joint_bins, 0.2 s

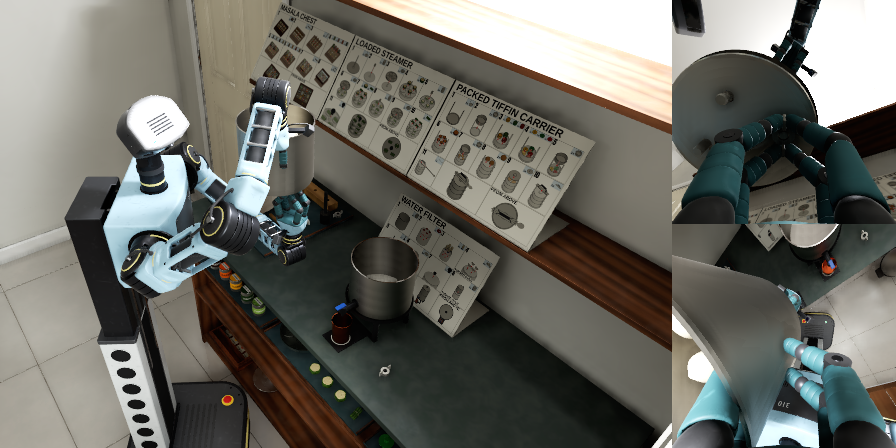R joints 129 19 -72 76 -51 108 -13, 364 -8 610, 1 29 -96, 0 -96 -29, 0, tips 19 -7 130, 19 6 131, -19 7 130, -19 -6 130. L joints 32 19 -59 97 37 82 -27, 402 52 478, 0 0 100, 85 -52 0, 0, tips 19 7 130, 19 -7 130, -19 -8 130, -19 6 131. Torso joints 812. Base. Camera 398 -1142 1317, 9 78 -62, 100 -7 5

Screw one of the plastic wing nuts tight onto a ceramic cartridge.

128 128 128 128 128 128 128 0 128 128 128 128 128 128 128 128 128 128 128 128 117 120 142 127 114 123 65 0 128 128 128 128 128 128 128 128 128 128 128 128 128 128 128 128
